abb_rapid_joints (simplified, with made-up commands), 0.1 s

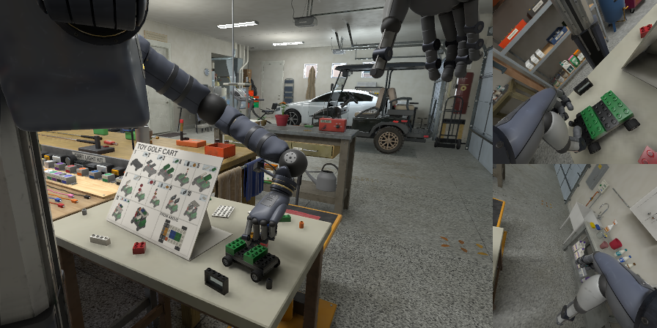R joints -2 116 13 130 87 -55 53, 442 -315 485, 0 0 -100, 100 0 0, 96, tips 15 -12 123, 21 106 124, 4 106 125, -13 107 122, -28 104 102. L joints 58 10 -96 69 102 -74 -104, 379 -15 82, 0 0 -100, 91 41 0, 21, tips 16 -22 106, 17 -72 107, 7 -44 74, -10 -41 66, -21 -39 60. Torso joints 926. Base. Camera 83 -595 458, 39 89 -25, 92 -40 1
T_ROB_R: MoveAbsJ [-2.4,115.6,12.5,130.3,86.6,-55.0,53.0], v10, fine, tool0;
T_ROB_R: g_MoveTo 96.0;
T_ROB_R: Set_thumb [14.9,-12.0,123.1];
T_ROB_R: Set_index [21.1,105.6,124.2];
T_ROB_R: Set_middle [3.9,106.3,125.3];
T_ROB_R: Set_ring [-12.6,106.7,121.6];
T_ROB_R: Set_little [-28.2,104.3,102.2];
T_ROB_L: MoveAbsJ [57.7,10.3,-96.4,68.5,102.1,-73.6,-103.8], v10, fine, tool0;
T_ROB_L: g_MoveTo 20.5;
T_ROB_L: Set_thumb [16.4,-22.2,106.3];
T_ROB_L: Set_index [16.7,-71.9,107.4];
T_ROB_L: Set_middle [6.6,-43.5,74.3];
T_ROB_L: Set_ring [-9.9,-40.6,65.7];
T_ROB_L: Set_little [-21.2,-38.8,59.6];
Set_torso [926.1];
Set_base [0.0,0.0,0.0];

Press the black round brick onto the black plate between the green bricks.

T_ROB_L: MoveAbsJ [56.7,7.1,-96.3,65.6,101.2,-72.8,-103.1], v150, fine, tool0;
T_ROB_L: g_MoveTo 17.5;
T_ROB_L: Set_thumb [17.0,-23.8,106.0];
T_ROB_L: Set_index [16.7,-67.1,107.5];
T_ROB_L: Set_middle [5.6,-43.5,74.3];
T_ROB_L: Set_ring [-9.9,-39.6,65.7];
T_ROB_L: Set_little [-21.2,-39.8,59.1];
